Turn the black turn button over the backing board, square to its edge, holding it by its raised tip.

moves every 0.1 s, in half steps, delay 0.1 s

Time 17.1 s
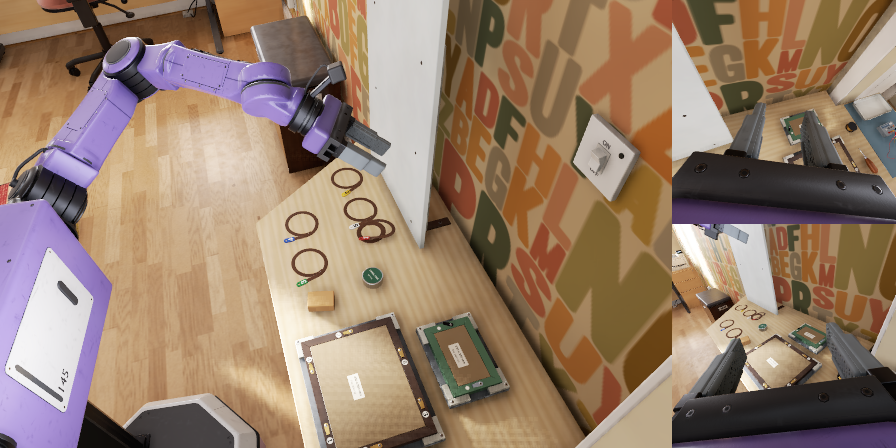C549 R486653282539520590592494462094e388650198 L509636397581556482479499402043e392616452

L579602438508502527500
L577604439508502525500
L576604440507502523500
L574606441506502522500
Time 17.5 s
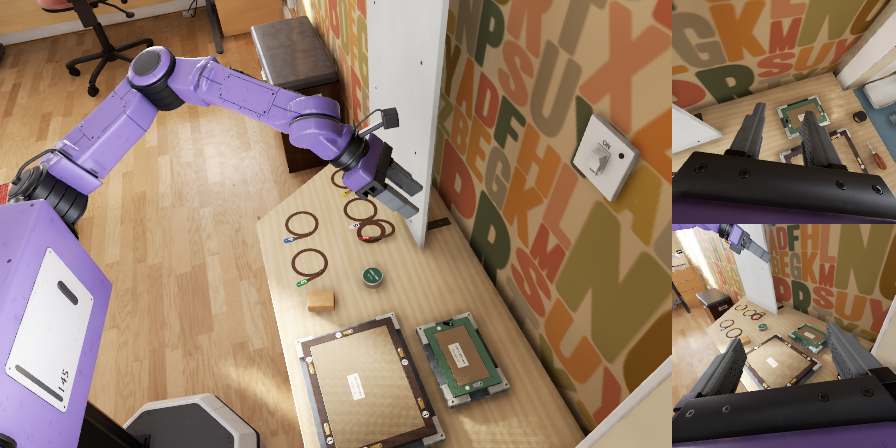C549 R486653282539520590592494462094e388650198 L521652387570569483477500403043e408615440

L573608443504502518500
L571610444505502515500
L564608452503502512500
L554604459503502507500
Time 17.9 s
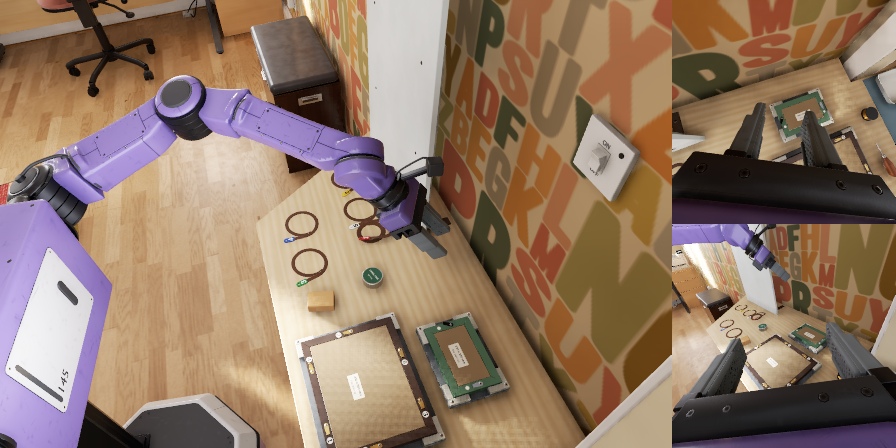C549 R486653282539520590592494462094e388650198 L533669378562577484476500403043e422621425

L537590471503500505500
L525574482
L512550492
L505528497
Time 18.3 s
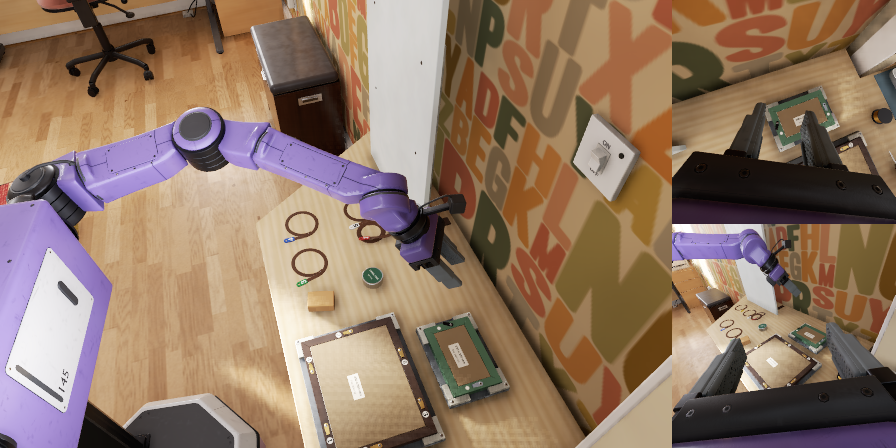C549 R486653282539520590592494462094e388650198 L539683373559579485476500403043e429630414

hold
hold
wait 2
R500504500 L500504500
R500514500e500516500 L500516500e501518502
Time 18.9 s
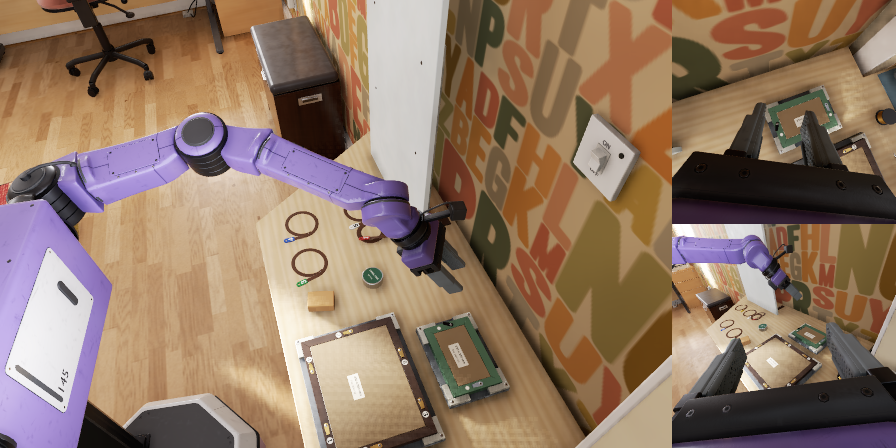C549 R486653282539520590592494462094e388650198 L539686373560579485476500403043e429632412

R500530500e500530500 L500532500e501532502
R500548500e500540500 L500548500e501546502
R500552500e500544500 L500552500e500548500
R500556500e500550500 L500556500e500552500
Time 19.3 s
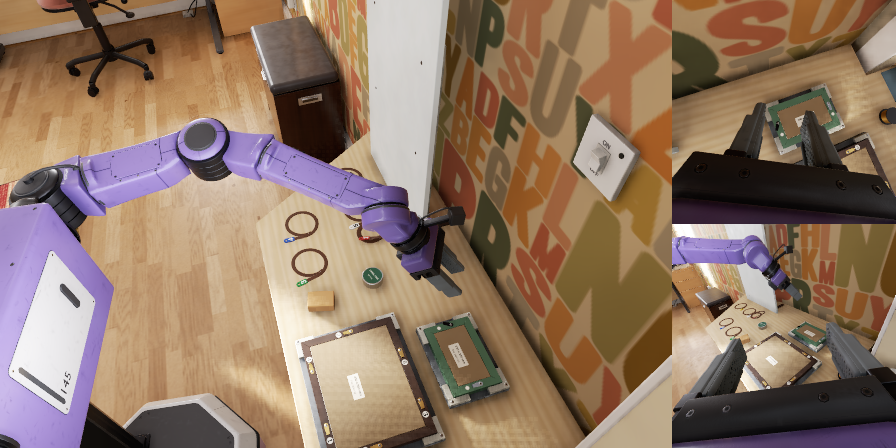C549 R486658282539520590592494462094e388655198 L539691373560579485476500403043e430638413

R500554500e500552500 L500554500e500552500
R498550501e500550500 L500550500e500550500
R500548500e500548500 L500548500e500548500
R500546500e500546500 L500546500e500548500
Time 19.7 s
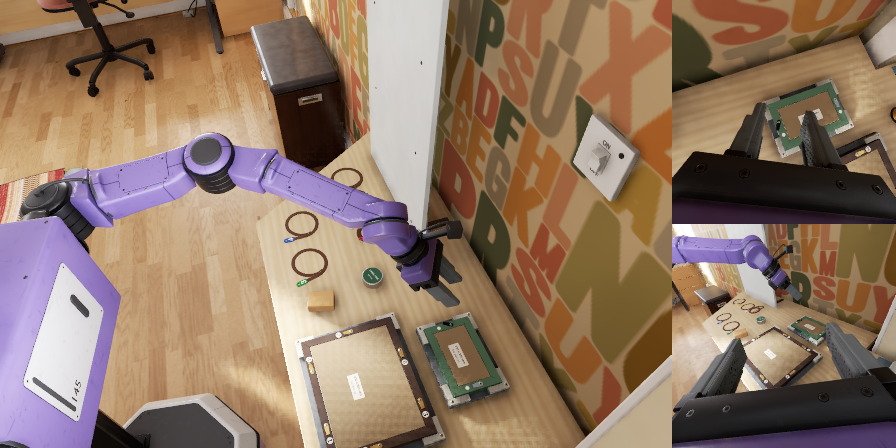C549 R486666282539520590592494462094e388661198 L539699373560579485476500403043e430645412

R500546500e500546500 L500544500e500546500
R500544500e500544500 L500544500e500544500
R500540500e500542500 L498540501e498542501
R500546500e500548500 L498548501e498548501
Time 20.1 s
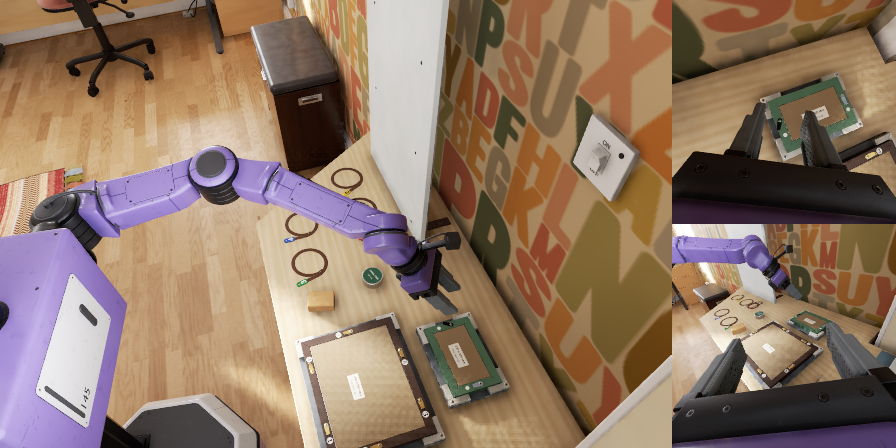C549 R486673282539520590592494462094e388669198 L540706373560579485476500403043e430652412

R498552501e500554500 L500554500e498554501
R498552501e500554500 L500552500e500554500
R500542500e500552500 L500542500e500548500
R500526500e502538499 L500526500e498534501
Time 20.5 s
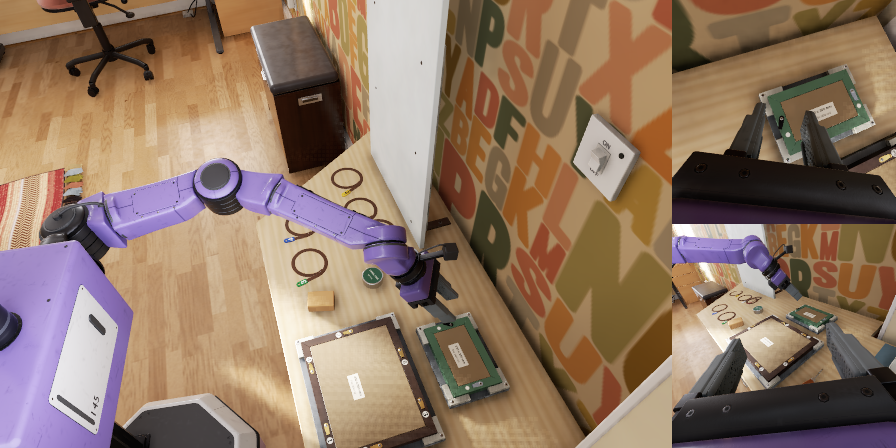C549 R486681282539520590592494462094e388677198 L539714373560579485476500403043e430660413

hold
hold
hold
hold
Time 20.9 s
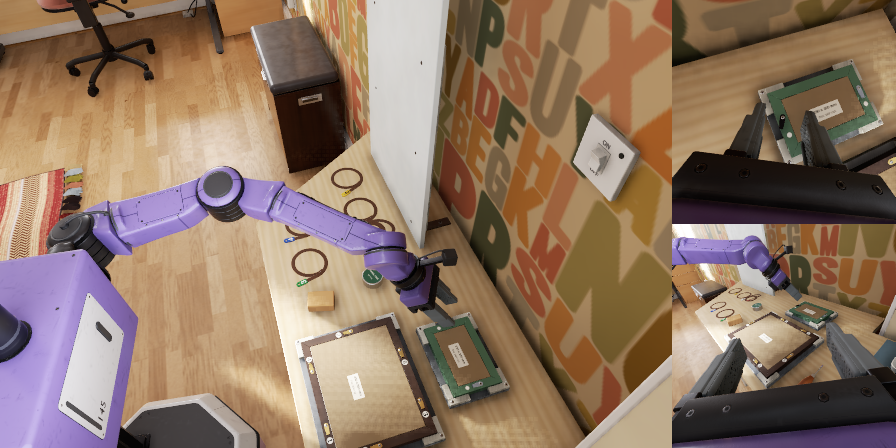C549 R486684282539520590592494462094e388681198 L539717373560579485476500403043e429664413

L499514498500500500474
L499526498
L499534498498500501500
L499536498
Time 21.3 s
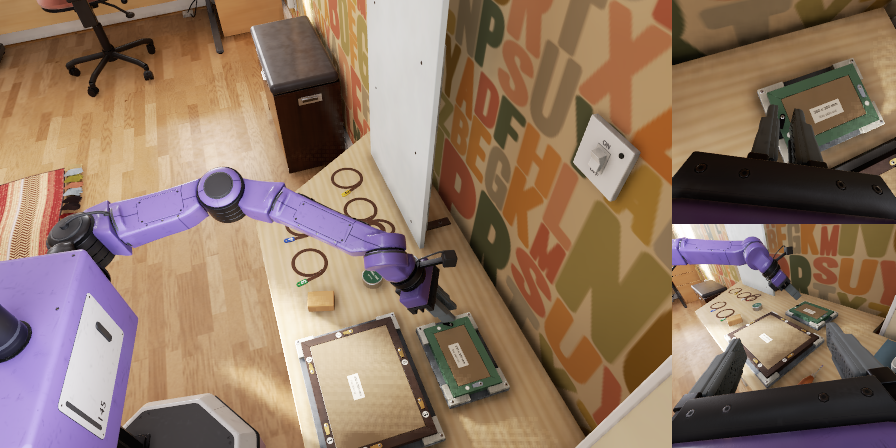C549 R486684282539520590592494462094e388681198 L539718373560579485476500403017e430665412

L499532498
L499524498
L500518500
L498514501
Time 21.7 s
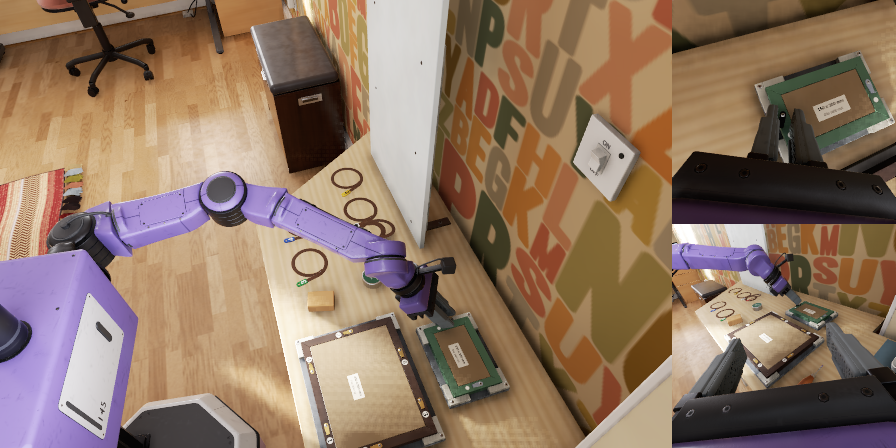C549 R486684282539520590592494462094e388681198 L539723372560579485476499403017e430667412

hold
hold
hold
L500500500
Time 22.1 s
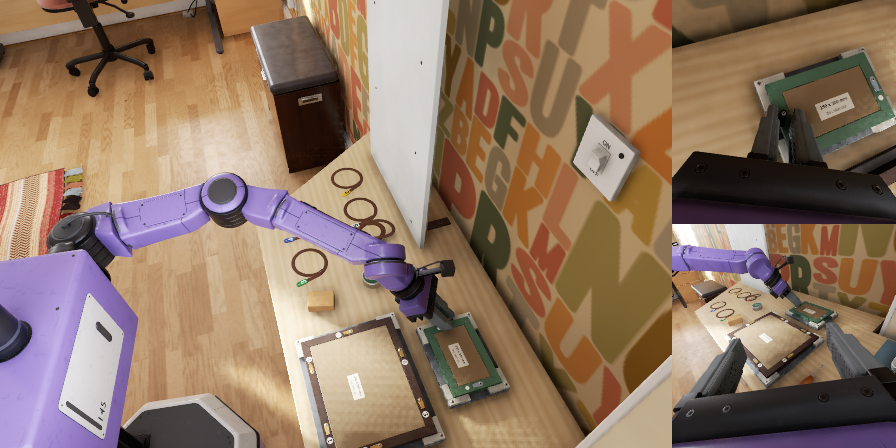C549 R486684282539520590592494462094e388681198 L539725372559579485476500403017e430668412

hold
hold
L500500500500500500490
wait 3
L500500500500500500497
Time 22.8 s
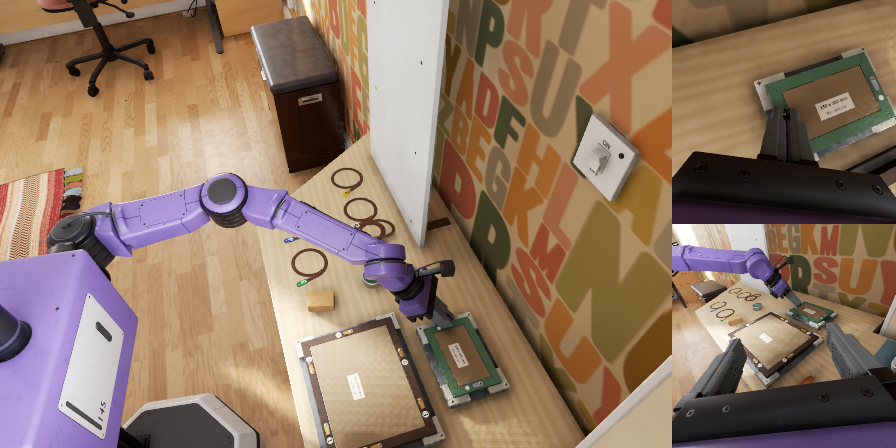C549 R486684282539520590592494462094e388681198 L539725372559579485476500403005e430668412

hold
hold
L499500498499488498507
L501500497499476498500
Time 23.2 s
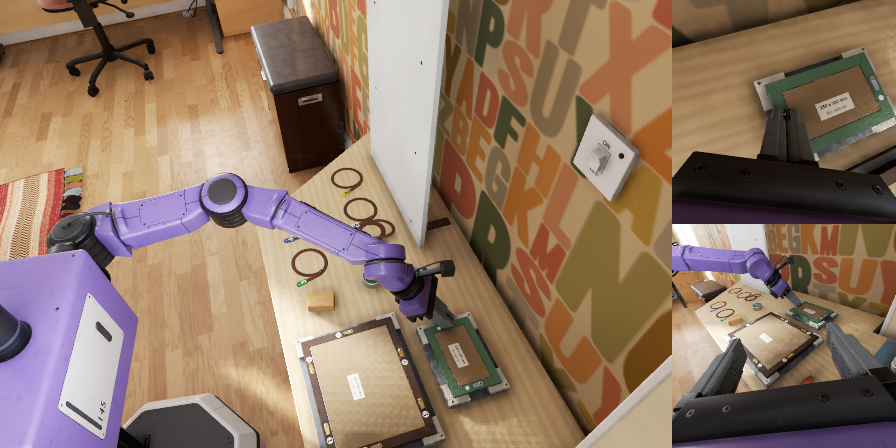C549 R486684282539520590592494462094e388681198 L539725372559579485476500403005e430668412

L500500496501464497500
L499500494500458496500
L501500493500452496500
L501500493500450496500
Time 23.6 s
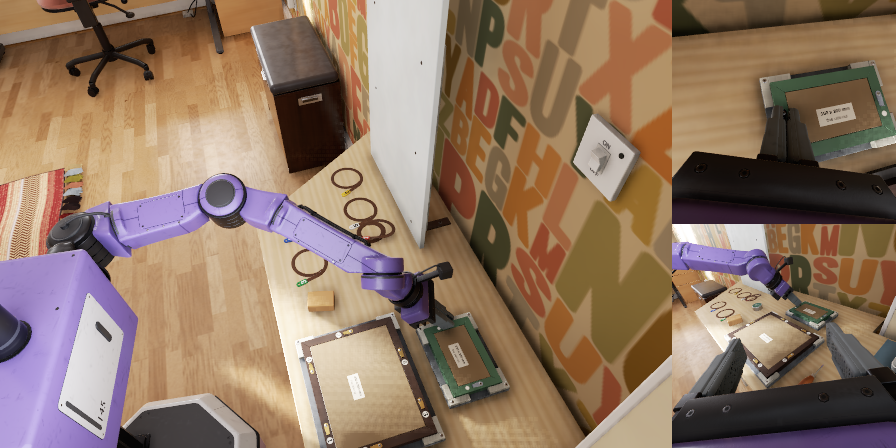C549 R486684282539520590592494462094e388681198 L539725372562578497495500400006e430666410

L503500492500450496500
L504500494500450496500
L504500494500448496500
L504500494500450496500
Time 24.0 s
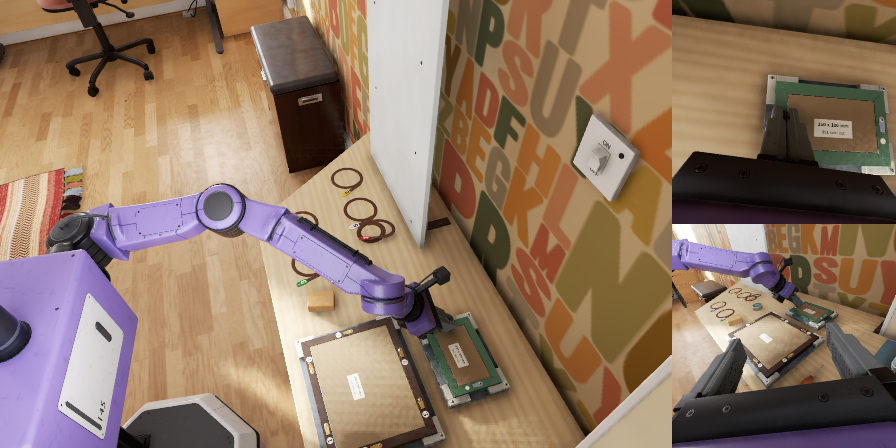C549 R486684282539520590592494462094e388681198 L539725371562577516526500403006e432665399

L505500496500454496500
L503500496501464497500
L501500497501476497500
hold
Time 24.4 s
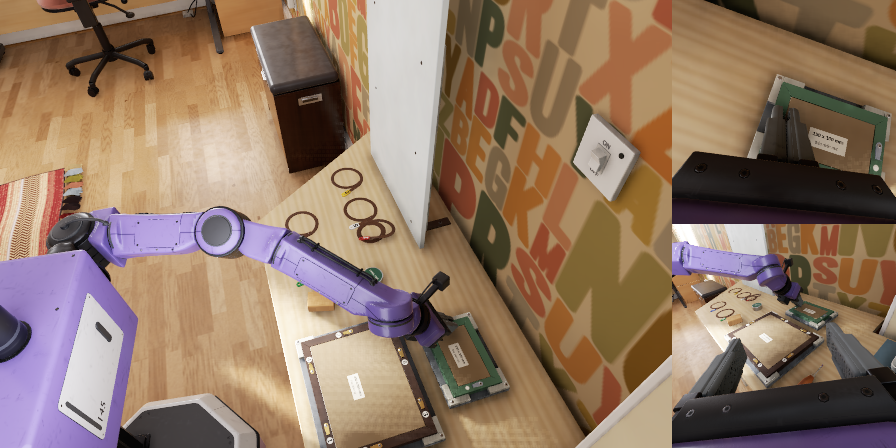C549 R486684281539520590592494462094e388681198 L540725370558575530546500411006e433668388

hold
L500500500
hold
hold
L500500500498500501510
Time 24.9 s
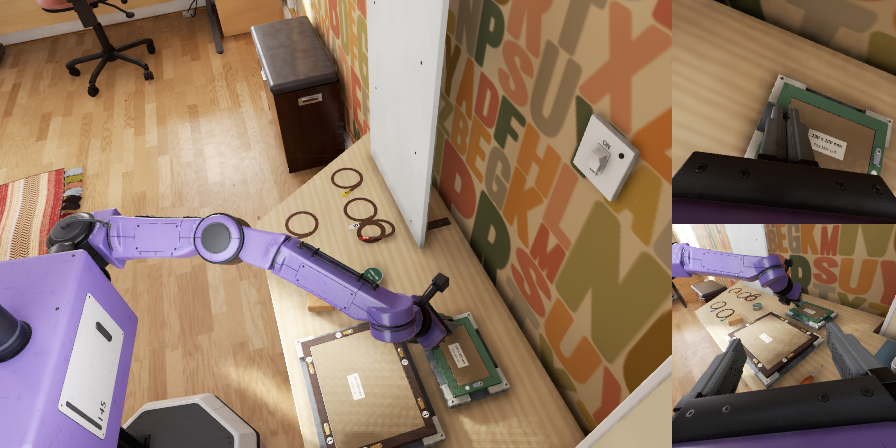C549 R486684282539520590592494462094e388681198 L540725370558575531548500412005e433668387

L500500500498500501504
L500500500500502500500
L500498500500510500500
L502496499500522500500
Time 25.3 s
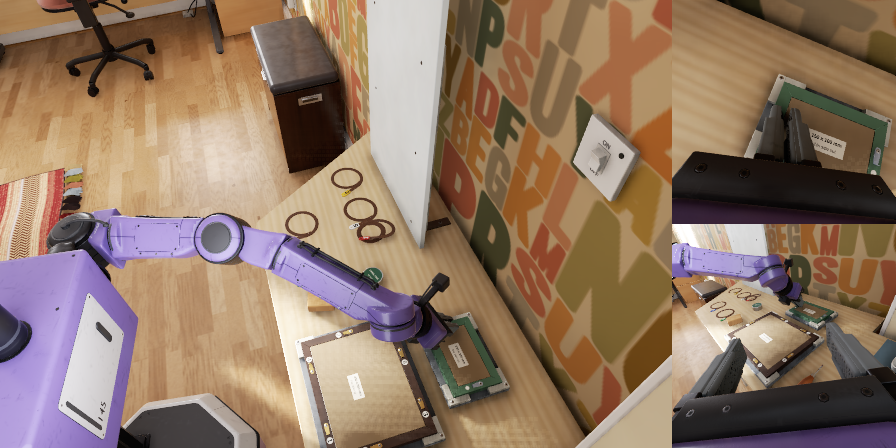C549 R486684282539520590592494462094e388681198 L540725370558575531547499412009e433668387

L502494499500534500500
L501494497500542500500
L501496497500546500500
L500496496498548501500
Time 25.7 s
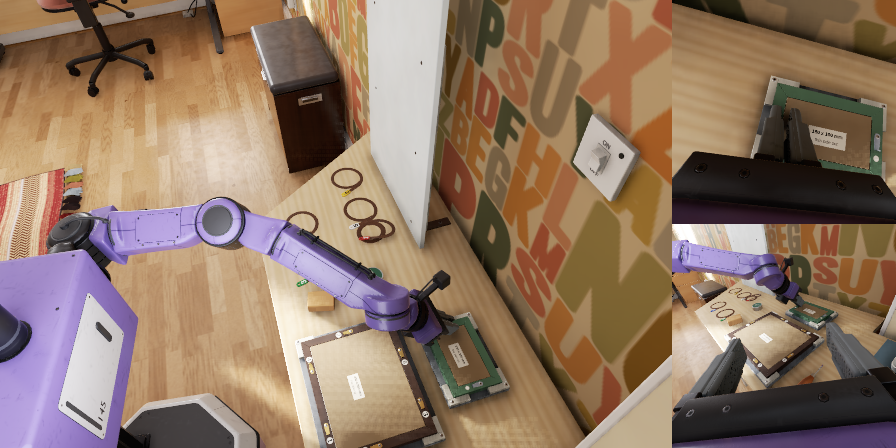C549 R486684282539520590592494462094e388681198 L540725370563575520531500405009e433665394

L500496496498550501500
L500498496498550501500
L501498497500550500500
L501498497500550500500
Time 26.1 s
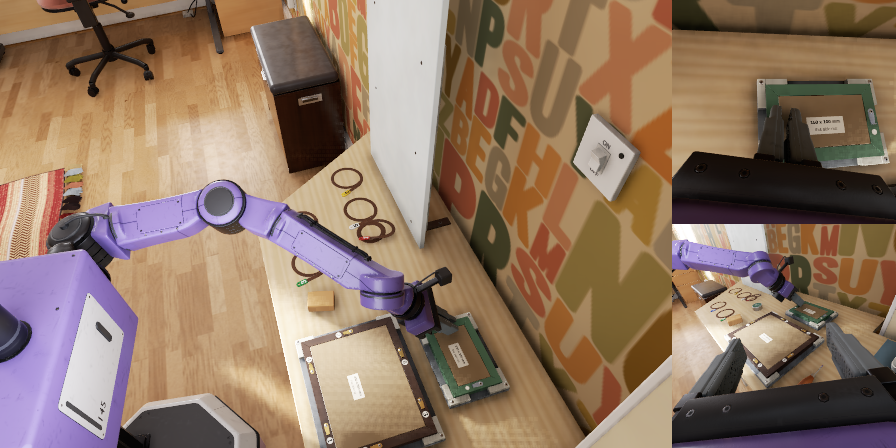C549 R486684282539520590592494462094e388681198 L540724369565576503504500400009e432664404

L501498497500548500500
L500500496500548500500
L500500496499548498500
L501498497499550498500
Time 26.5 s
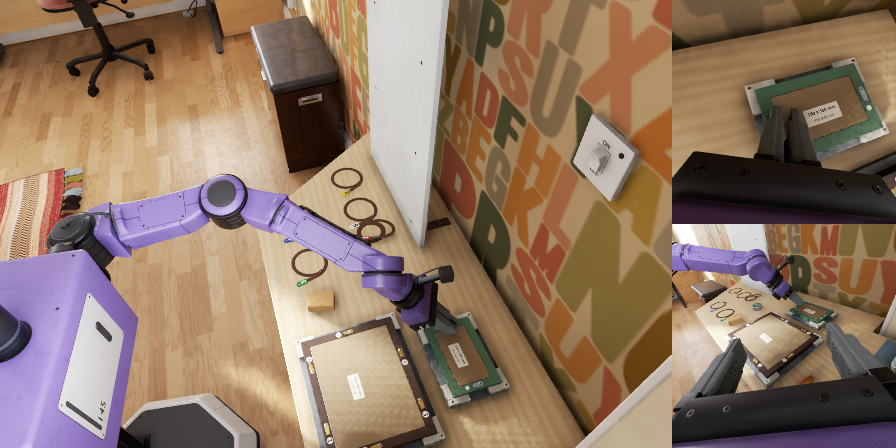C549 R486684282539520590592494462094e388681198 L540724368564576486478500402009e430667410

L499500498497550499500
L499500498498550501500
L496504497500550500500
L497504495500550500500
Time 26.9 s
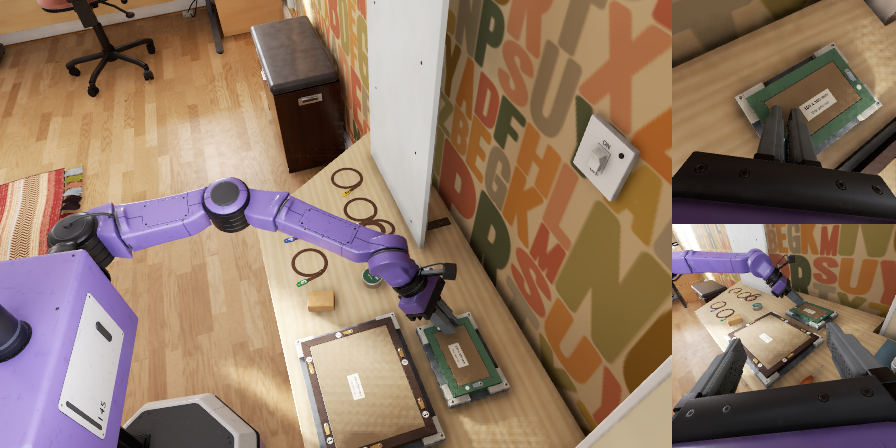C549 R486684282539520590592494462094e388681198 L540724368557576469453499412009e430672412

L498504496500542500500
L496504497499534498500
L496504497499522498500
hold
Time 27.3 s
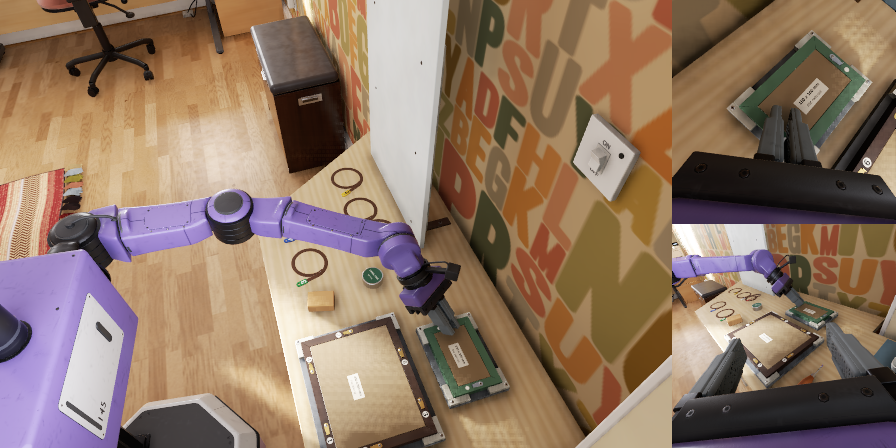C549 R486684282539520590592494462094e388681198 L540725367548576456433499425009e431676408

hold
hold
hold
hold
L501498502500500500491
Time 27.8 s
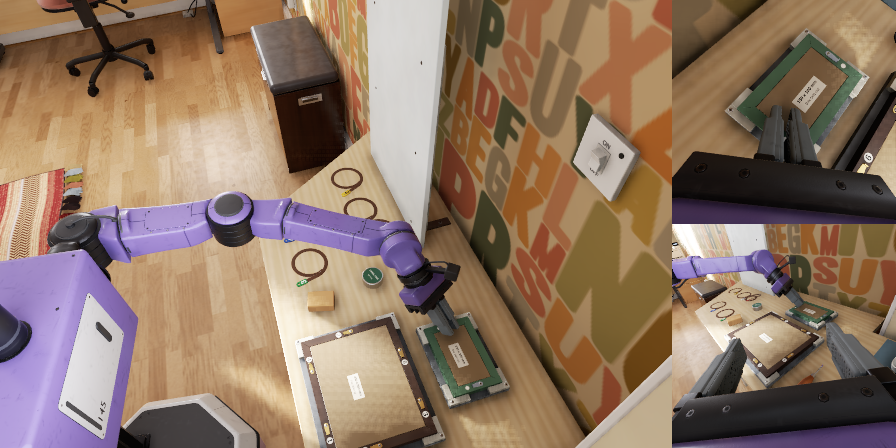C549 R486684282539520590592494462094e388681198 L540725367548575455432500427009e431677407

hold
hold
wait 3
L503498501500488500500
L504498500500476500500
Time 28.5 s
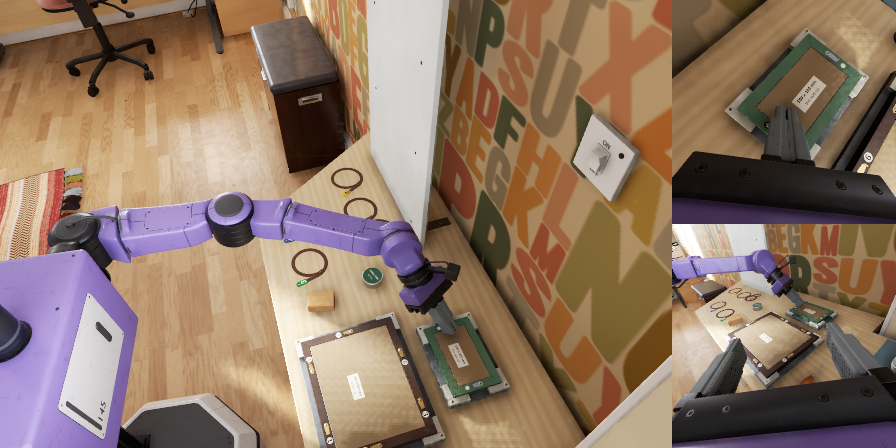C549 R486684282539520590592494462094e388681198 L540725367548575455432499427001e431677407

L507498501500464500500
L507498501500456500500
L510498502500452500500
L510498502500450500500
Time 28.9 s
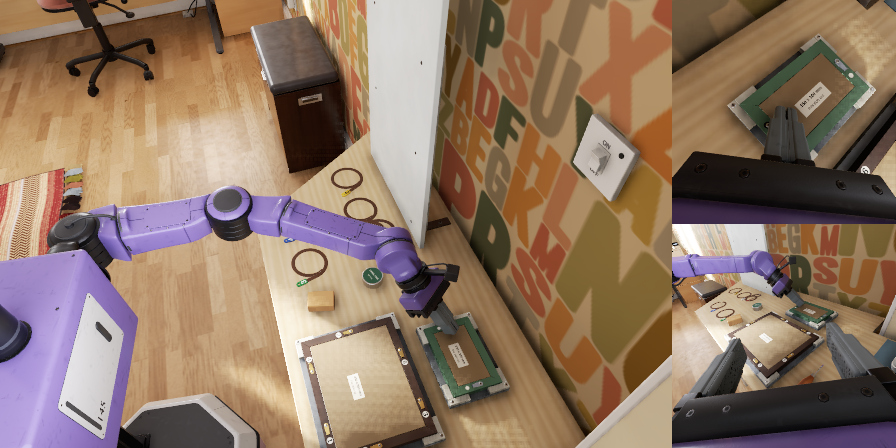C549 R486684282539520590592494462094e388681198 L541725367555576465447499415001e430674411

L510498502500450500500
L508498503499448498500
L508498503499448498500
L509498505499448498500
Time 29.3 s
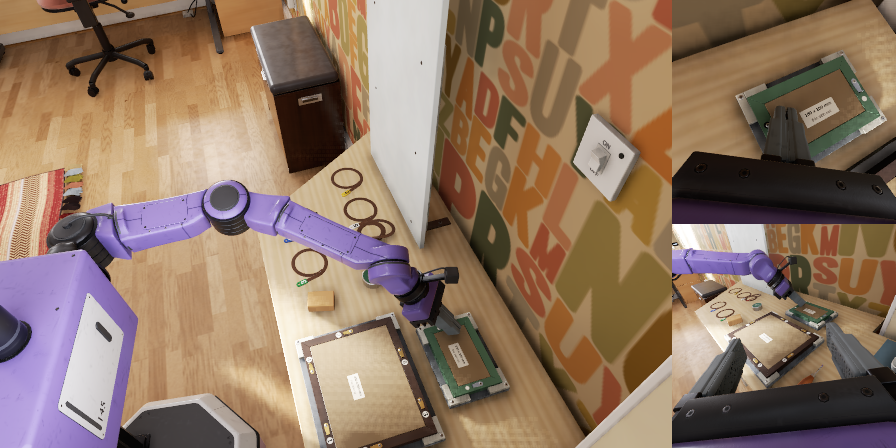C549 R486684282539520590592494462094e388681198 L542725367562576480469499405001e431670409

L509498505500448500500
L509498505500448500500
L507498506500448500500
L507498506499450498500
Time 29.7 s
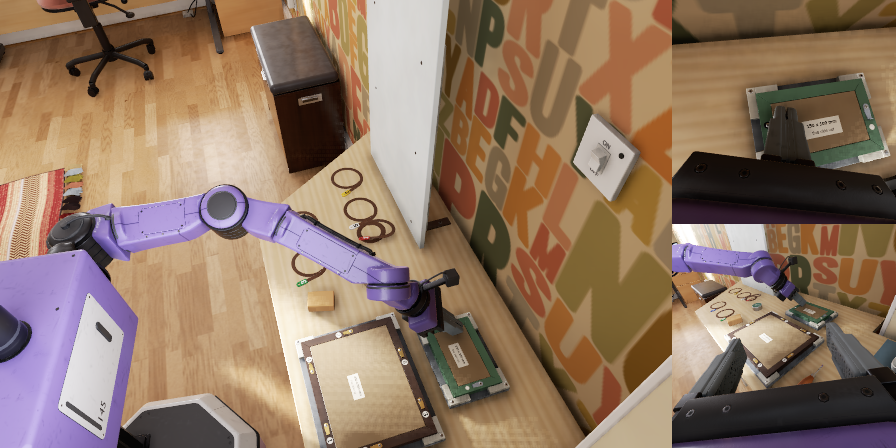C549 R486684282539520590592494462094e388681198 L543725368565576498498500400001e432667402

L504498505499456498500
L504498505499464498500
hold
L501498502499488498500
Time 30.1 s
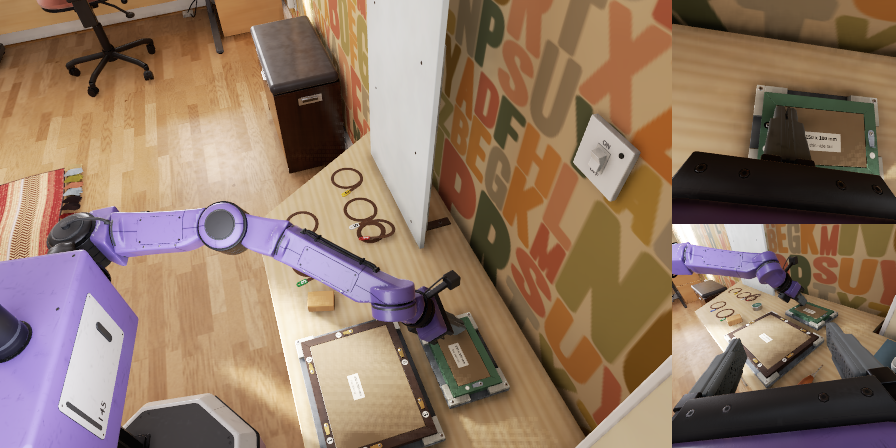C549 R486685282539520590592494462094e388681198 L544725369564576515523500403001e433668392

hold
hold
hold
hold
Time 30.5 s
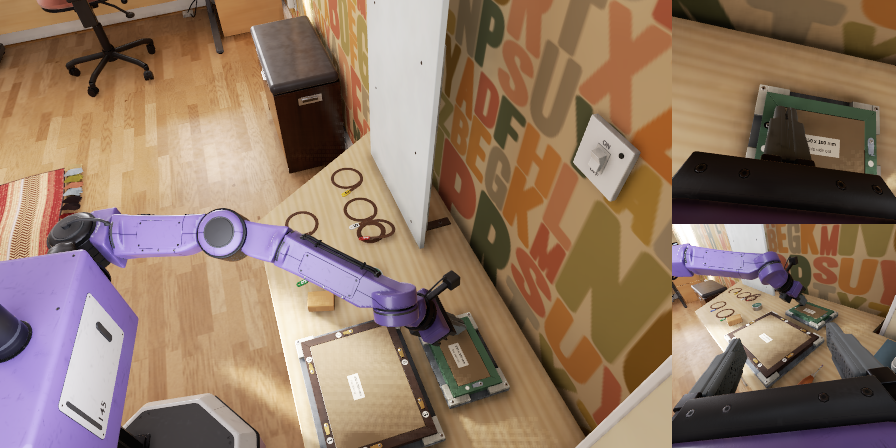C549 R486685282539520590592494462094e388681198 L544725369563576518528499404001e433669390

L500498500500500500540
L500498500500500500540
L499500498500500500532
hold
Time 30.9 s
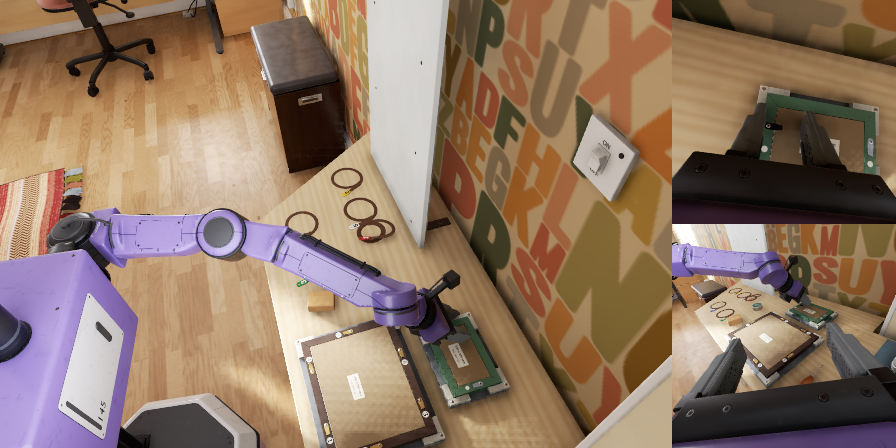C549 R486684282539520590592494462094e388681198 L544724369563576518528499404041e433669390

hold
hold
L500494500
L500480500
L490456502
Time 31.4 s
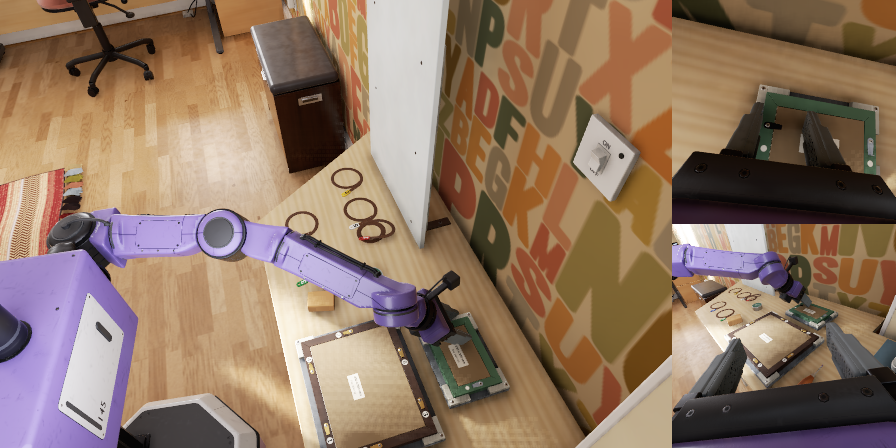C549 R486684282539520590592494462094e388681198 L544725369563575518528499404047e433669390

L468426506
L441406510
L413400512
L390408515e448376596
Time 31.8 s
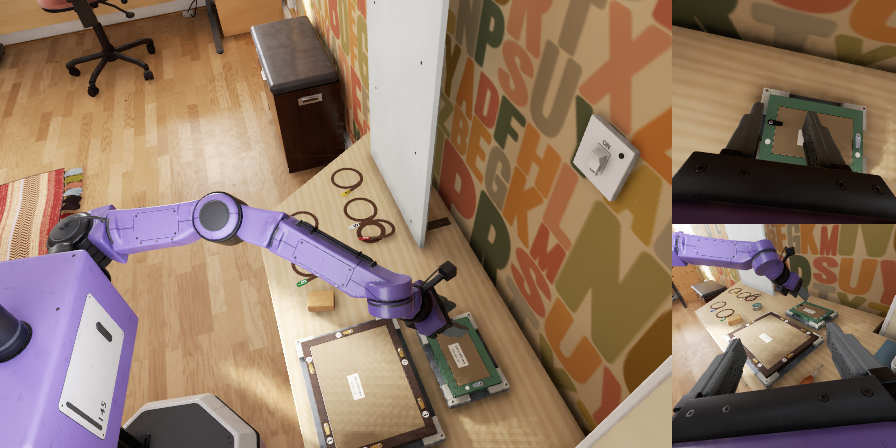C549 R486685281539520590592494462094e388681198 L541715369563575518528499404047e432660396

L375422517e436386594
L375440517
L390460515
L418476510
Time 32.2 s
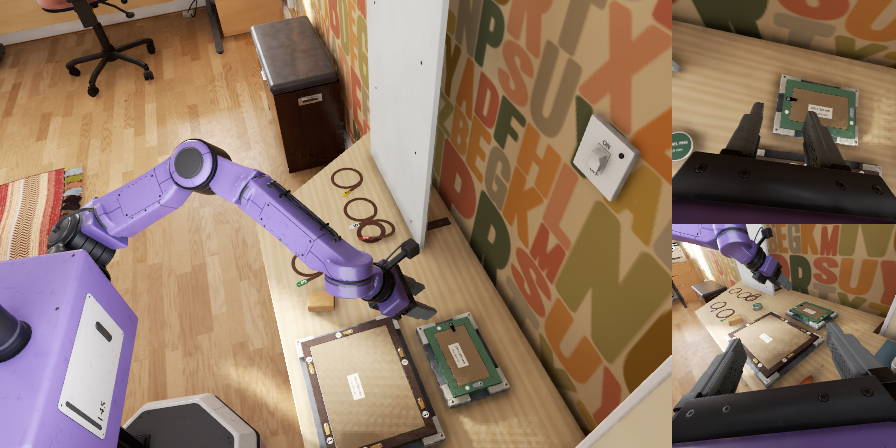C549 R486684282539520590592494462094e388681198 L523702372564575518528499404047e423642412

L452490507
L478496504
hold
hold
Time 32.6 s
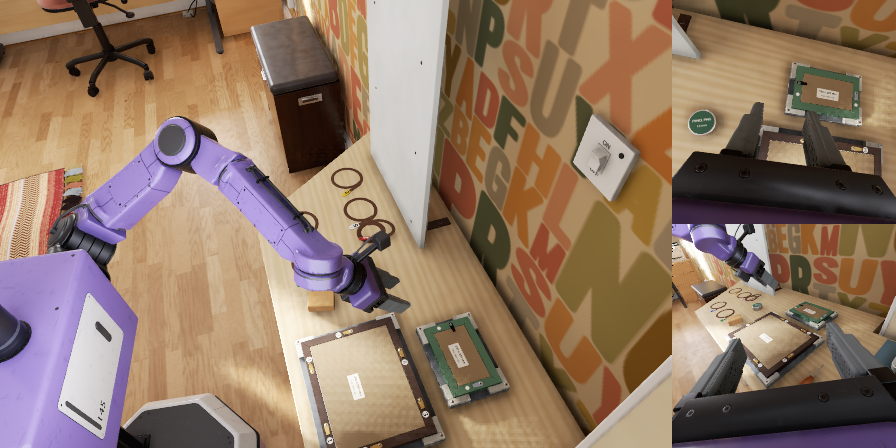C549 R486684282539520590592494462094e388681198 L513699373564575518528499404047e418636418

hold
hold
hold
hold
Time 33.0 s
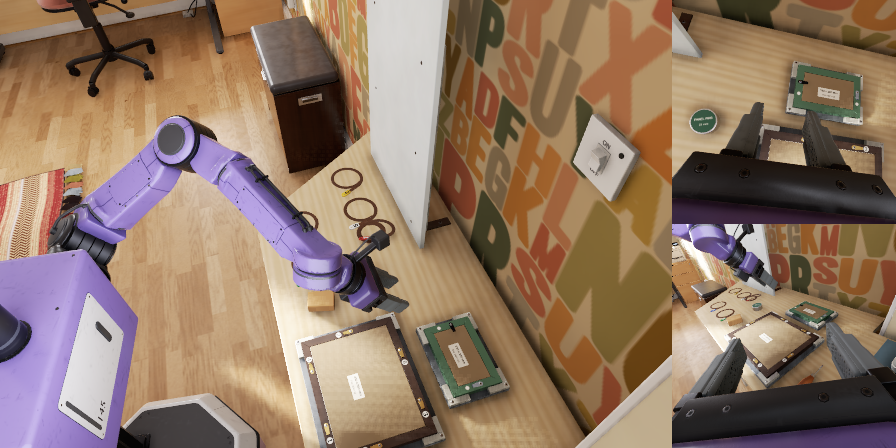C549 R486684282539520590592494462094e388681198 L513699373563575518528499404047e418636418

hold
hold
hold
hold
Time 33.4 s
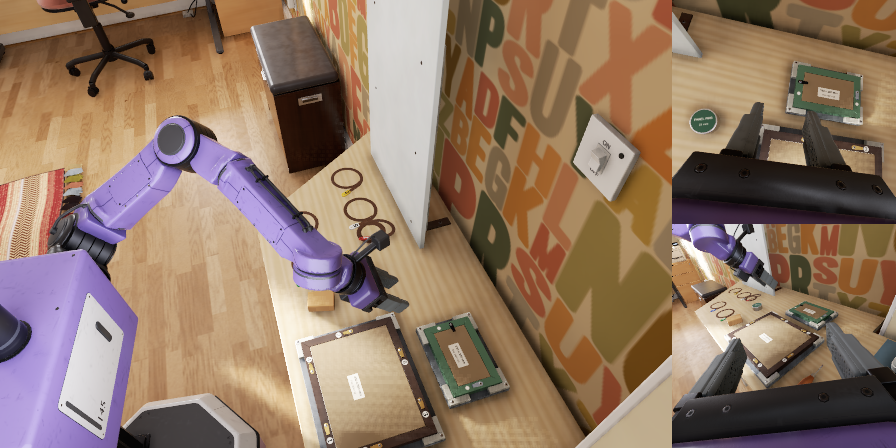C549 R486684282539520590592494462094e388681198 L513699373563575518528499404047e418636418

hold
hold
hold
hold
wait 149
done
